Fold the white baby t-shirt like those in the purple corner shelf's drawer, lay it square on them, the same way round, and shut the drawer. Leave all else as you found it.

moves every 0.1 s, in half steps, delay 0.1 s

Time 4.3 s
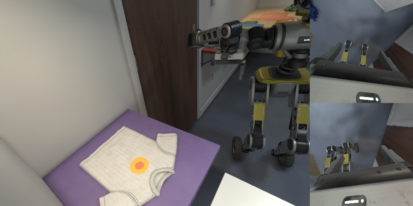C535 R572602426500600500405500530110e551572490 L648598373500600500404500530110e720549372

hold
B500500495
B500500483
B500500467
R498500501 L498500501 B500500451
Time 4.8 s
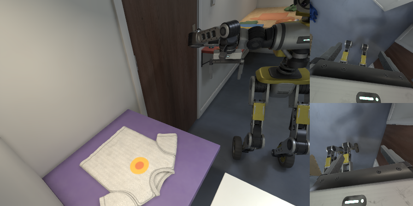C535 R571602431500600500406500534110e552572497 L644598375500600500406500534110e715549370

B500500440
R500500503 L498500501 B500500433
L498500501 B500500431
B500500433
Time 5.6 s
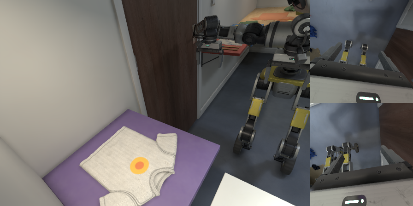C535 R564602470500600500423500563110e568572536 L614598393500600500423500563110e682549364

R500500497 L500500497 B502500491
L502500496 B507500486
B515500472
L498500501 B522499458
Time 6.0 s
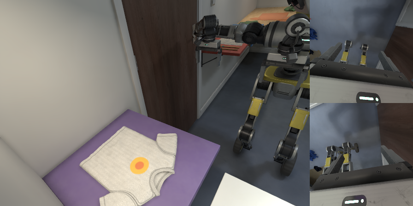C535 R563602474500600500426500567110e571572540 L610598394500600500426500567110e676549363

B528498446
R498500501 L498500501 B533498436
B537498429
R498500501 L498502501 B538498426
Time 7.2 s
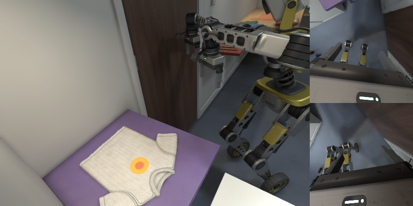C535 R549602510500600500469500595110e590572564 L550598418500600500469500595110e592549358

R502500499 L503500497
hold
R499500498 L499500498
L498500501
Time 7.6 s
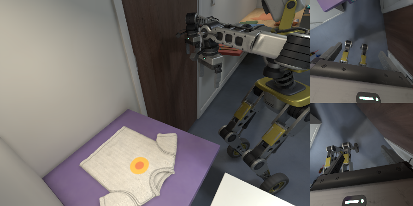C535 R550602510500600500470500595110e590572565 L550598418500600500469500595110e590549358

hold
hold
R499502498
R495508488496504501500
R487516476491506502493
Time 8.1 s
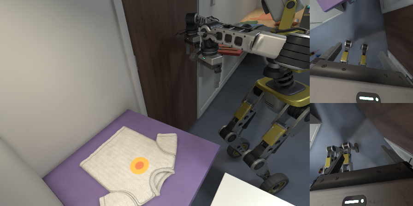C535 R549603510500600500470500595110e590572565 L550598418500600500470500595110e590549358

R481526463487510501500
R475532450483514502488
R471540440480516504500e482498495
R467542436476518505494
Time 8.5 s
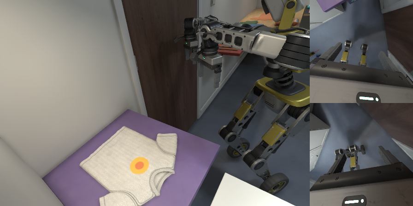C535 R544609500498599488479511597097e587569563 L550598418500600500470500595110e590549358

R463548431474520504500
R462544429476520505494
R463544431476520505500
R465542433476520505494
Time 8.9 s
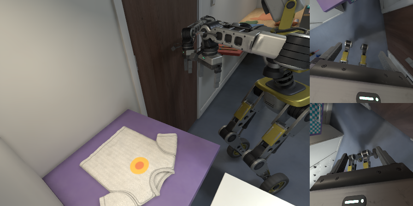C535 R537619485492595471493528596085e582567560 L550598418500600500470500595110e590549358

R465542433476518505500
R463542431476518505494
R462544432476520505500
R463544434476520505494
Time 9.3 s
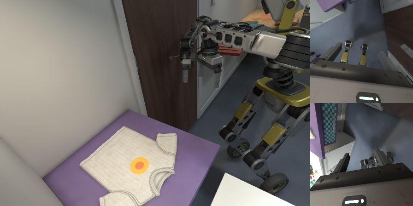C535 R530627472485590459503542591073e576566556 L550598418500600500470500595110e590549358

R462542435474520507500e462516472
R462540435476520505494e462526472
R462540435476520505500
R463542434476518505494
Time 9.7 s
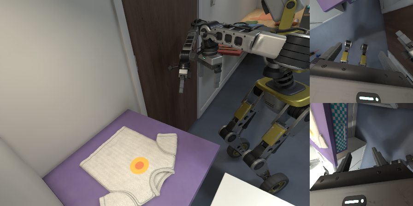C535 R521638456473579445515560579061e565570548 L550598418500600500470500595110e590549358

R463540434476518505500
R462540435476520505494
R462540435476520505500
R462540435476520505494
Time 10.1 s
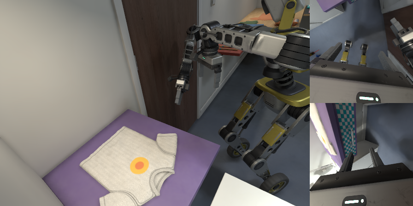C535 R514646444464569437522571567049e559576541 L550598418500600500470500595110e590549358

R462540435476520505500
R462540438476518505495
R463536442477518507500e515612460
R466532450480518504500e527612461
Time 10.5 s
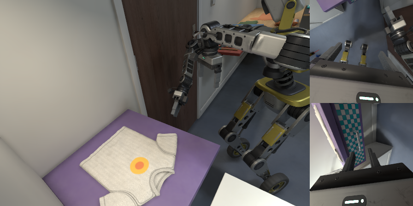C535 R506655428453555431527584548038e557601530 L550598418500600500470500595110e590549358

R474526464484514503500e529590466
R479518476490510504500e524564473
R488510489494506502500e515536484
R496504495498504501497e506514495
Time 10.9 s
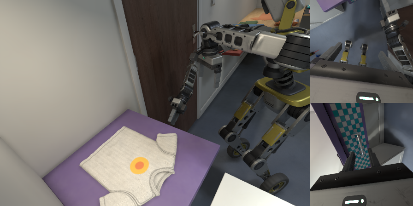C535 R502660423447549431529587539038e561614524 L550598418500600500470500595110e590549358

Re502502499
hold
hold
hold
R496502495
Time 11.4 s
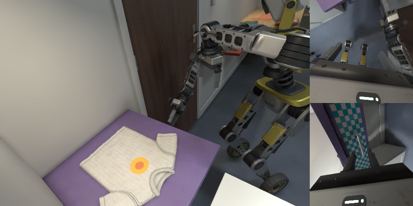C535 R502660422446548431530588538035e561615523 L550598418500600500470500595110e590549358

R492506488e501510486
R488512481e501518477
R483516478e501520470
R481518472e500520463
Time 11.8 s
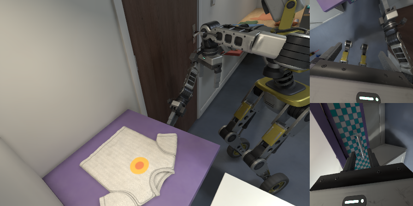C535 R499662419446548431530588538035e561618519 L550598418500600500470500595110e590549358

R479518470498498501500e500518460
R481518472e500516460
R482516473500500500500e497508463
R487512479
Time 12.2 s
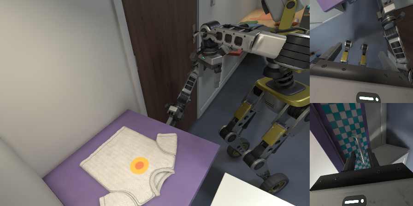C535 R495666413446548430529588538035e561621512 L550598418500600500470500595110e590549358

R490508485
R495506494
hold
hold
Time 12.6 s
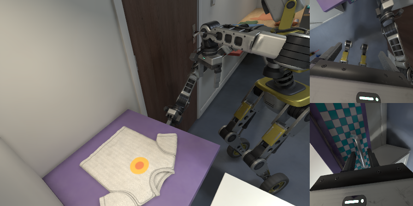C535 R493667411446548431529588538035e560621508 L550598418500600500470500595110e590549358

R500500500500500500465
hold
hold
hold
hold
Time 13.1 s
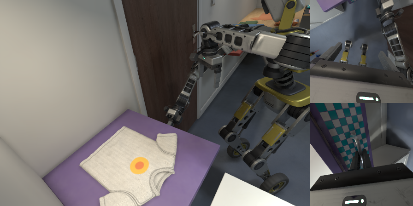C535 R493667411446548431529588538010e560621508 L550598418500600500470500595110e590549358

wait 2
R501498502
R504498505
R507498508
R511498512
R513498518
R516498521
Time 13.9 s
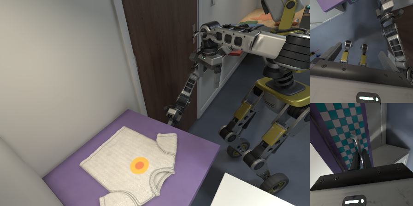C535 R494667412446548431529588538010e561622509 L550598418500600500470500595110e590549358

R518498524
R521498527
R525498531
R528500534
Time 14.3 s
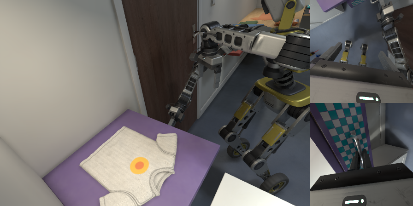C535 R498667416446548431529588538010e564623516 L550598418500600500470500595110e590549358

R529500536
R529500536499500498500
R529500536
R530500537
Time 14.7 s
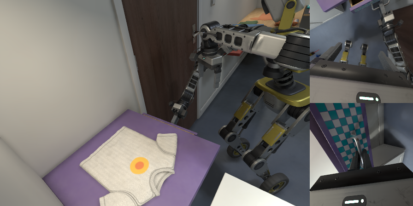C535 R503667423446548431529588538010e569624523 L550598418500600500470500595110e590549358

R530500537
R530500537
R530500537
R530500537
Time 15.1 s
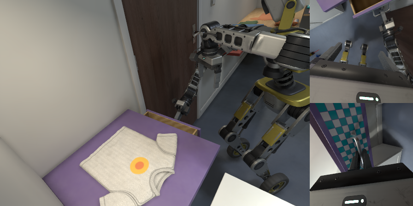C535 R508667429446547431529588538010e572625529 L550598418500600500470500595110e590549358

R530500537
R530500537
R530500537
R530500537
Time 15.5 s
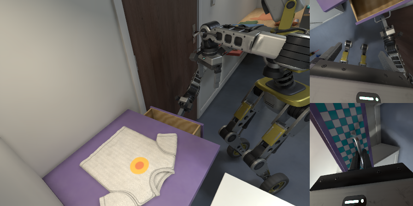C535 R513667437446547431529588538010e577624536 L550598418500600500470500595110e590549358

R530500537
R530500537
R530500537
R530500537
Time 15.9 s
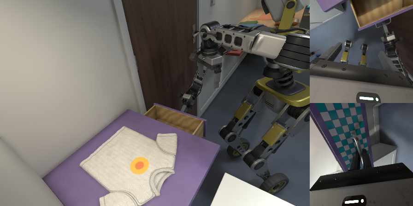C535 R520667445446547431529588538010e585622544 L550598418500600500470500595110e590549358

R530500537
R528500534
R524500530
R522500526
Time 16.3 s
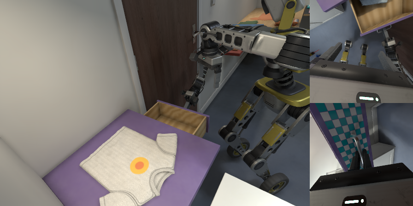C535 R525667451446547430529588538010e591620549 L550598418500600500470500595110e590549358

R518500521
R516500518
R513500515
R511500512
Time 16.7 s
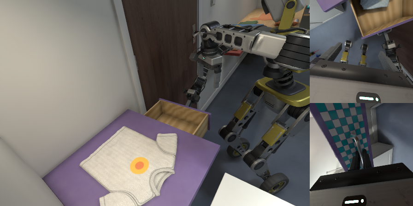C535 R527667455446547430529588538010e594619551 L550598418500600500470500595110e590549358

hold
hold
hold
R505500506
R509500511
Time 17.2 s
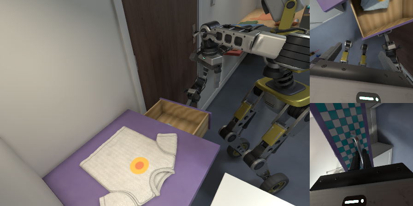C535 R528667456446547430529588538010e595619552 L550598418500600500470500595110e590549358

R512500514e515496508
R512500514e517498507
R511500512e515496508
R511500512e512496508
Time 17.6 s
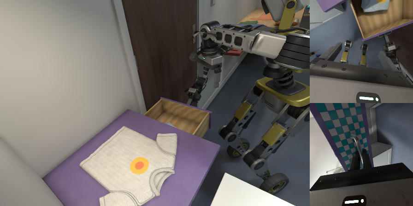C535 R530667458446547430529588538010e598619553 L550598418500600500470500595110e590549358

R512500514e514496509
R512500514e514494509
R512500514e512494508
R511500512e514496507
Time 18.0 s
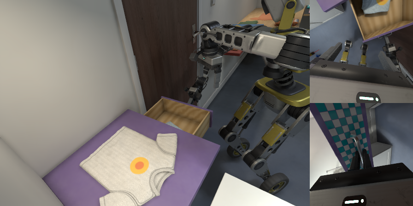C535 R531667459446547430529588538010e599619554 L550598418500600500470500595110e590549358

R511500512e514496507
R512500514e515494508
R512500514e514494509
R512500514e512494508
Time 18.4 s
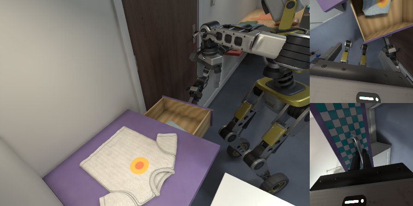C535 R533667462446547430529588538010e603618555 L550598418500600500470500595110e590549358

R511500512e514494507
R511500512e514494507
R512500514e514494507
R512500514e512492508
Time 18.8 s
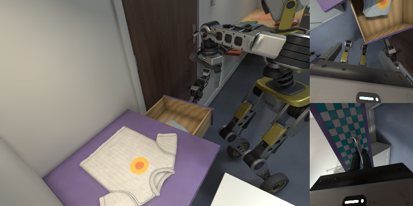C535 R534667463446547430529588538010e604617556 L550598418500600500470500595110e590549358

R512500514e512492508
R511500512e514494507
R511500512e514494507
R511500512e512492508
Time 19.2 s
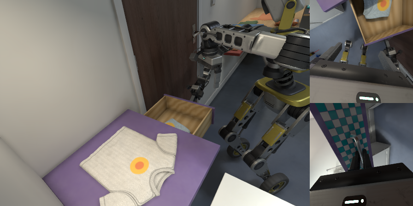C535 R536667465446547430529588538010e607616557 L550598418500600500470500595110e590549358

R512500514e512492508
R512500514e514492507
R512500514e514492507
R511500512e511492506
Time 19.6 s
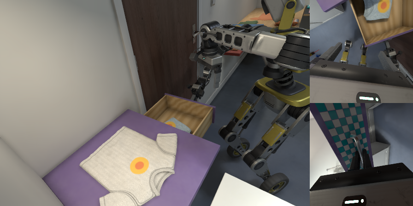C535 R537667467446547430529588538010e609615558 L550598418500600500470500595110e590549358

R511500512e511492506
R512500514e514492507
R512500514e514492507
R511500512e511492506
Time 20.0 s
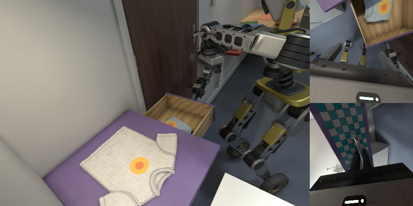C535 R539667470446547430529588538010e611614559 L550598418500600500470500595110e590549358

R511500512e511490506
R512500514e511490506
R512500514e511490506
R511500512
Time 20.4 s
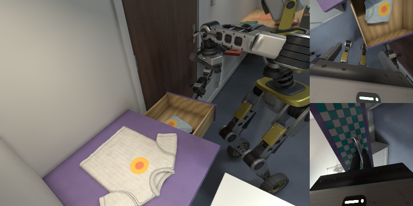C535 R541667472446547430529588538010e613612561 L550598418500600500470500595110e590549358

R511500512
R512500514
R509500511
R507500508
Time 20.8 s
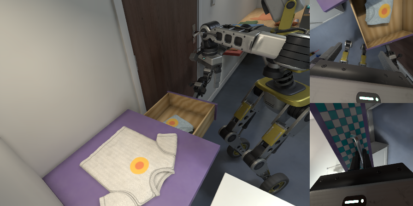C535 R542667473446547430529588538010e614611561 L550598418500600500470500595110e590549358

R500500500500500500500
hold
hold
hold
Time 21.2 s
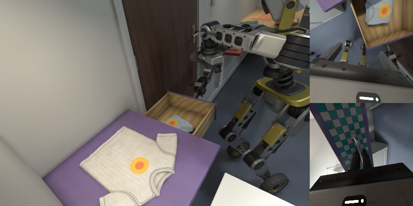C535 R542667473446547430529588538010e614611561 L550598418500600500470500595110e590549358

hold
hold
R501500502499500498525
hold
hold
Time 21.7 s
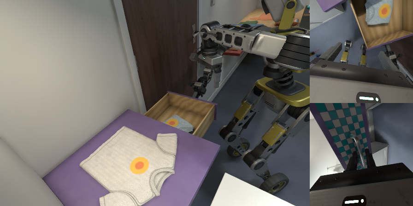C535 R542667473446547430529588537035e614611561 L550598418500600500470500595110e590549358

hold
R505498506
R515492517
R521484527502500499500
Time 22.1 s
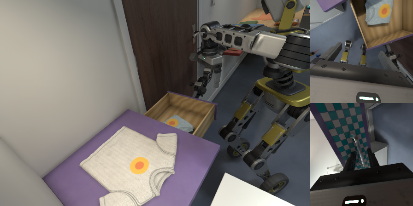C535 R543667474447547430529588537035e614610562 L550598418500600500470500595110e590549358

R521472527503500497500
R513456518507500496500
R498436501512500492500
R485422489514502488500
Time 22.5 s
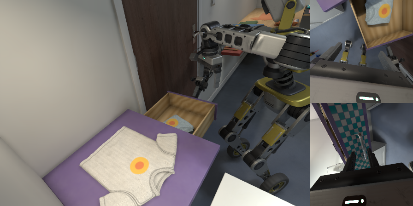C535 R546657479448553433532585542035e616599566 L550598418500600500470500595110e590549358

R477416480515502487500
R475428477515502487500e439472503
R475452477514502488500e424466498
R472470477512504489503e406440492
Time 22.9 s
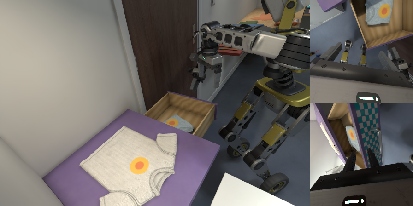C535 R541643475453563439540577549035e609595567 L550598418500600500470500595110e590549358

R474482486511506491500e419440489
R479492494509506495500e458480492
R483496493505504496500e478512490
R484496490503502497500
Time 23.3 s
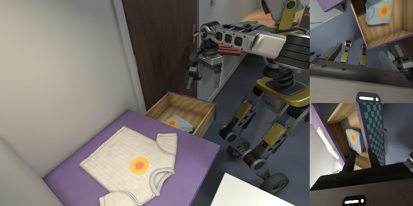C535 R536640472455571446547571553038e593587565 L550598418500600500470500595110e590549358

R485496489503502497500
R488498489505502496500
R486498491505502496500
R486498491503502497500e491546481
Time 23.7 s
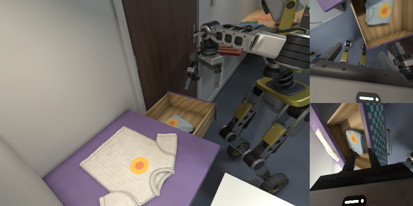C535 R534640470455573448549568554038e592595563 L550598418500600500470500595110e590549358

R486498491503502497500e491544481
R485496492505502496500e488540481
R477496489506504495500e479550467
R452496476511508488500e448572431
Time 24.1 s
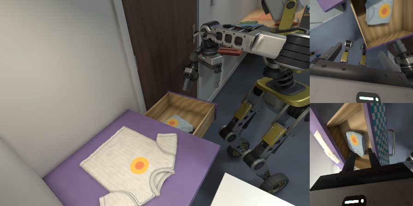C535 R530639468457576451552565555038e589604559 L550598418500600500470500595110e590549358

R431496464517512483500
R429490464521514482500
R436488476521514482503
R450484491520512480500
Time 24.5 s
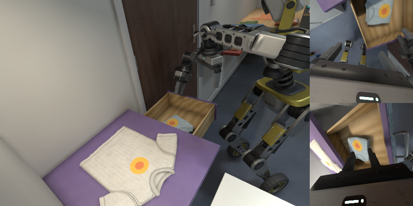C535 R517638461463586465564551558038e574616541 L550598418500600500470500595110e590549358

R463482503520512480500
R471478509520512480500
R475476511520512480500
R478474511520510480500e460464461
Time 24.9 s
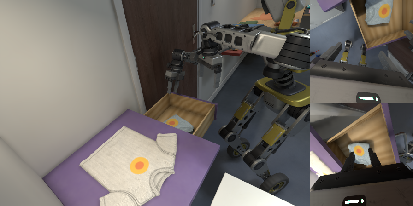C535 R508633462477596483577529557041e559611525 L550598418500600500470500595110e590549358

R482476513517508483503e465458472
R488482511512508487500e476462484
R492488509508506491500e485472492
hold
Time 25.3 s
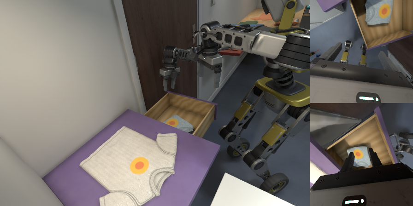C535 R506629464486599493582515555044e554604521 L550598418500600500470500595110e590549358

R498498501
hold
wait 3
B500500501
B501500507
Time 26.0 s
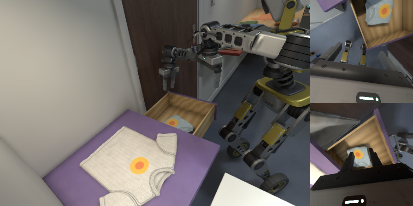C535 R505629464487599494582514555044e553603520 L550598418500600500469500595110e590549358

B503500517
B505500530
B507500541
R500500497 L500500497 B508500551
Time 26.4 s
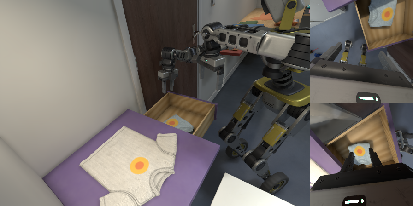C535 R503629452487599493578514561044e546603512 L551598410500600500462500592110e595549353

B510501560
R500500497 B511501568
B512501573
B512501576
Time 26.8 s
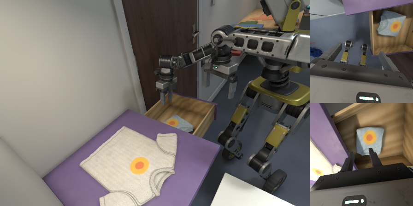C535 R500629422489599490564514575044e530603489 L556598390500600500444500583110e610549343

B512501578
L502500499 B512501579
B512501577
B512501573
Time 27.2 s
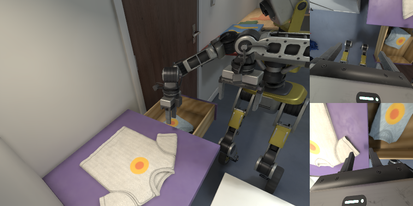C535 R504629390491599488547514587044e521603466 L565598370500600500429500570110e626549337

B511500567
B510500560
B508500551
L498500501 B506501541
